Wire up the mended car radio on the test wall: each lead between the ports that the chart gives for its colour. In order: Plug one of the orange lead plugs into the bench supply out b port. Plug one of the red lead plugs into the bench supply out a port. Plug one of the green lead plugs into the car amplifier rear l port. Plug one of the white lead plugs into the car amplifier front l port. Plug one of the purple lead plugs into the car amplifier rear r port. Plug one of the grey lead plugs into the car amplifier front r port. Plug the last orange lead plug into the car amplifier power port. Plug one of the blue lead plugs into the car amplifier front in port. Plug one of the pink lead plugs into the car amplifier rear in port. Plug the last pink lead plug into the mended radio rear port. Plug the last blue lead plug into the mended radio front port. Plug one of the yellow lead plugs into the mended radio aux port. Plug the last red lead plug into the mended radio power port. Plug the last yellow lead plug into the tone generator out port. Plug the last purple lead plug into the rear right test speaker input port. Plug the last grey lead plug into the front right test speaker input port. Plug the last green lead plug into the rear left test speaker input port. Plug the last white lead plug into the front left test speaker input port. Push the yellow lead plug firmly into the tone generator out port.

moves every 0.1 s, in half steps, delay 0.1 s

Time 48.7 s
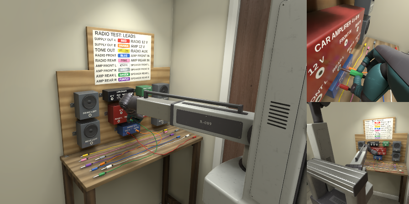C514 R469605545467587536574500567000t516536605i519557603m507532569r492528563l483531555e487564490

R502500502
hold
hold
hold
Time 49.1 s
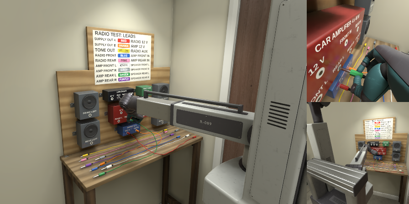C514 R469606545467587536574500567000t516536605i519557603m507532569r492528563l483531555e487564490

hold
R500500504
R498502506
R495502510
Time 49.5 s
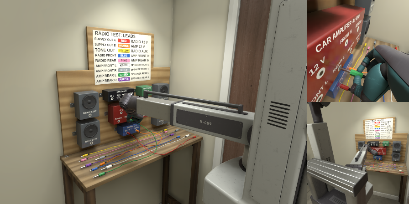C514 R469606545467587536574500567000t516536605i519557603m507532569r492528563l483531555e487564490

R491502514
R489502515
R487500515t504517489i503486490m500500501r500501500l500500502
R485502517t505520486i504483487
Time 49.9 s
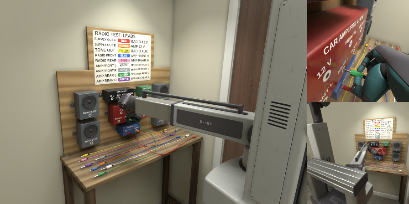C514 R467606548467587536574500567000t516536605i519557603m507532569r492528563l483531555e485564493

R485504519t505523484i504481485
R485504519t506525481i505479483l501500501
R481504523t507527478i506478480
R483504521t508529475i506476477
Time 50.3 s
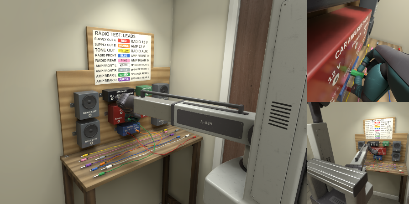C514 R465606550467587536574500567000t515536605i519557603m507532570r492529564l483531556e482564495

R487504517
R489502515t507529475i506476478
hold
R491502516
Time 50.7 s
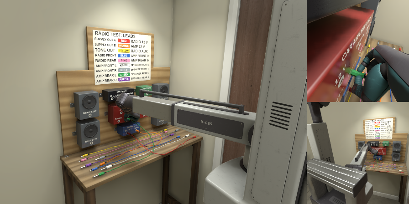C514 R464605551467587536574500567000t514537604i519557603m507532570r492529564l483531556e481564496

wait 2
R495502512
R498502508498500500500
R500500504
R502500500t507523482i505480484
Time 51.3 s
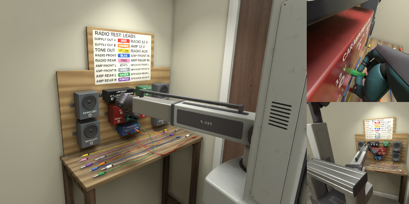C514 R464605551467587537575500566000t513537604i519558603m507532570r492529564l483531556e481564496

R502500502500498500500t502509495i501492495
R502500502t499500500i500501500r500500499
Rt499499500r500500499
Rt500499499i500501500r499500500
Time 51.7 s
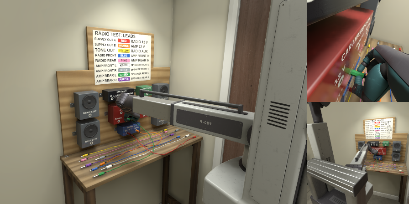C514 R464605550467587537574500567000t514537605i519558603m507532570r492529564l483531556e482564495

Rt500499499r499500500
Rt500497500i500502500r500500499
Rt501494500i499506501m500500504r500500503l500499504
Rt503494500i499507502m500502509r500501506l500500505
Rt503498499i499504502m500502509l500501509
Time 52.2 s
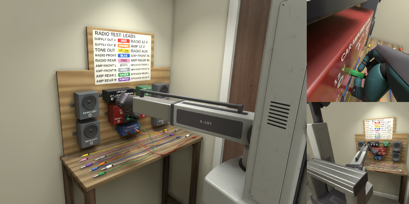C514 R464605551467587536574500567000t514532605i519562603m507532571r492529565l483531557e482564495

Ri500500501m499503509l500501508
R504496500t502501499i500499500m499502508r500501503l500500503
R506490498r499501503l500501502
R512482493500502500500m500501503r499501503l500501502
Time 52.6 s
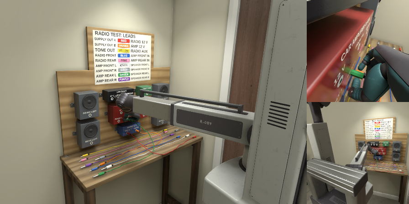C514 R464605550467587536574500567005t517530604i518565605m506535583r492530572l482531565e482564495

R523478489500506500500i500501500m500501502r499501503
R543476488500510502500r500501503l500501502
R559478489498514502500l500501502
R574488494498520500500r500500502
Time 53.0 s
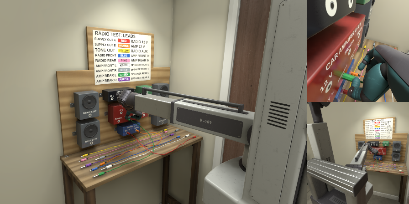C514 R470601548468587538577501564006t518530604i518566605m506536586r491531576l482532567e486560493

R586500503500526500500l500500503
R591510513500530502500
R589516521498532502500
R585520525498534500500
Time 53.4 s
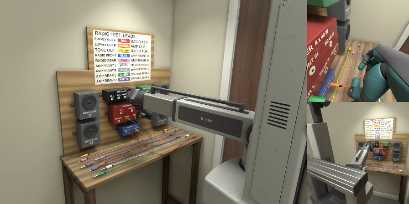C514 R491600549475587543589503546006t518530604i518566605m506536587r491531578l482532570e499560495

R581522524498536500500
R577524526498536500500
R573526528500536500500
R571526528500536502500
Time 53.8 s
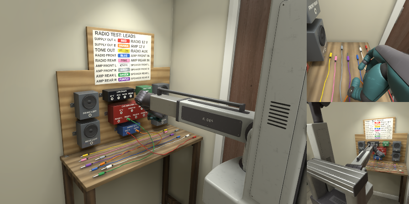C514 R509606554487587547598504520006t518530604i518566605m506536587r491531579l482532570e506564504

R571526528498534502500
R569528528498534500500
R568530530498536500500
R568530530498536502500
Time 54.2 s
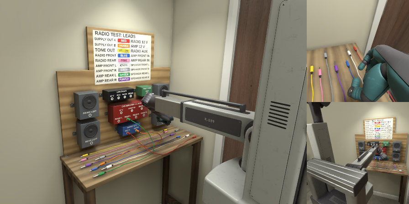C514 R525612560499587549600505494006t518530604i518566605m506536587r491531579l482532570e513569516

R572532532500534502500
R574536534500534500500
R574540534498534500500
R574544534498532502500
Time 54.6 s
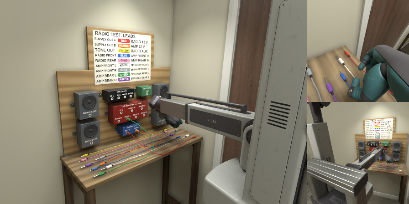C514 R541619567510587547594506467006t518530604i518566605m506536587r491531579l482532570e523575530

R572546534500530502500
R562544531500524502500
R551542525498518500500
R535532516498514500500
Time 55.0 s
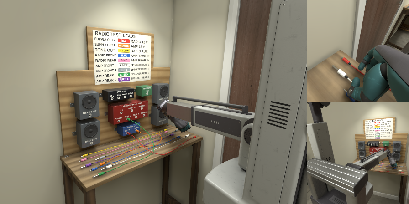C514 R555628573518588544586508450006t518530604i518566605m506536587r491531579l482532570e531581539

R519522511500508500500
hold
R502504502
R500500500
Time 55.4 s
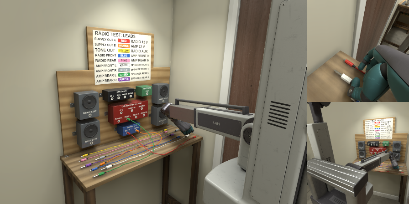C514 R560634576521588543583507444006t518530604i518566605m506536587r491531579l482532570e535586544

hold
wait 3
R498500500
hold
hold
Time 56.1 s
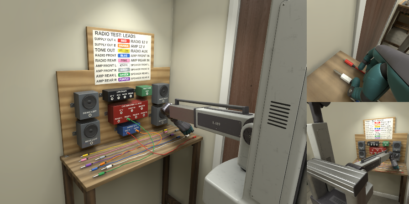C514 R560634575521588543583507444006t518530604i518566605m506536587r491531579l482532570e535586544

hold
R506510508500504500500
R509522517500508500500
R511532525500510500500
R511538527500510500500
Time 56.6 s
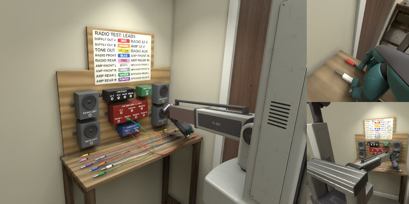C514 R561636577522588542581507442006t518530604i518566605m506536587r491531579l482532570e535588547

R509536519500508500500
R504530506
R502520502
R500510500
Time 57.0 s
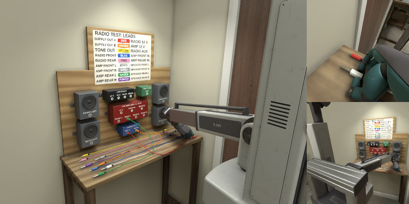C514 R563644581525588541577507437006t518530604i518566605m506536587r491531579l482532570e536595552

R500508502i499500501
R498508502i499501502
Rt500503500i500498501
Rt500505500i500497501
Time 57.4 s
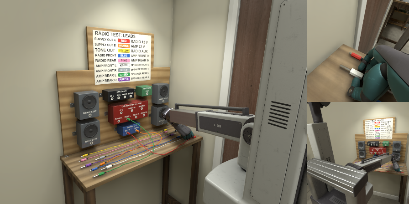C514 R563644581525588541578507437005t518530604i519564603m506536587r491531579l482532570e536596552

Ri500497501
Rt500503500i500497501
Ri499499501
Rt500509495i501491496m500499498r500499497l501500499
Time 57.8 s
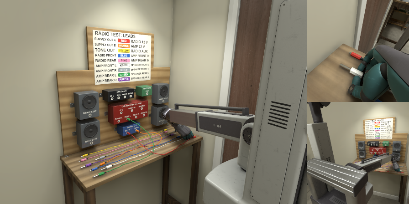C514 R563644580525588541578507437000t518534604i519561603m506536587r491531579l482532570e536596552

Rt502521486i504481487m500498496r500499496l501499496
Rt504528479i507475479m500498496r500499496l502499496
R500502502i506476480m500498496r500499496l502499496
R500496502t504528479m500498496r500499496l502500496
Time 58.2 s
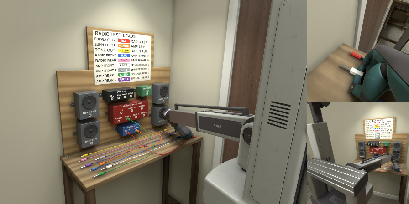C514 R563645581525588541578507437000t519536603i519558602m506535583r491531576l482531567e536596552

R500490502m500499496r500499496l501500496
R500484502t503526479i505478482m500499496r500499496l501499496
R502474500500498500500t503522482i505481486m500499496r500499496l500499496
R504466498500492500500t502518486i503484489m500499496r500499496l500500496
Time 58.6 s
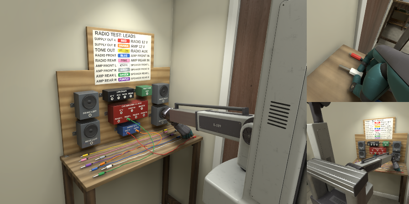C514 R563643581525588541578507437000t518537605i519558602m506533578r491529571l484531562e536594552

R504464496500490500500t502514490i503488493m500499496r500499496l500500496
R504468496500490500500t502513491m500499496r500500496
R502480498500492500500i503488493m500499496r500500496l500501498
R502492498
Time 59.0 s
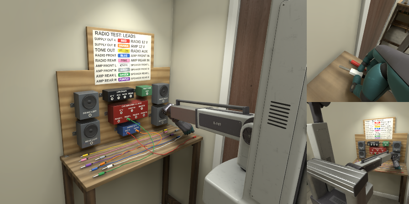C514 R564635580522588542581507443000t518537605i519558603m507532574r492528567l483530557e537588549

Rm500501498r500500497l501500500
hold
hold
R492492498500498498500
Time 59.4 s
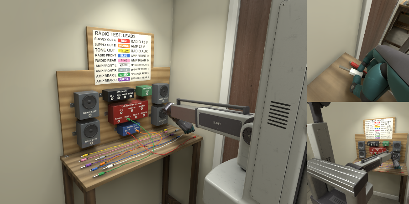C514 R564634580521588542582507444000t518536604i519558603m507532570r492528564l484531555e537587548

R484482491500494498500
R473470482500490500500
R459460474500486500500
R444454463500480498500
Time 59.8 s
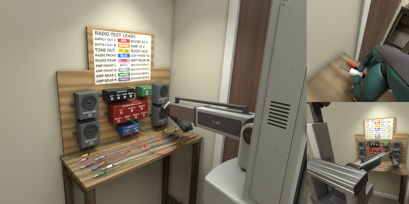C514 R557628576519588544586507450000t518536604i519558603m507532570r492528564l484531555e533581542

R434454456500476498500
R428454454502472500500
R426456454502470500500t502516489i503485489l500500502
R426462454500468498500t502515490i503486490m500500499
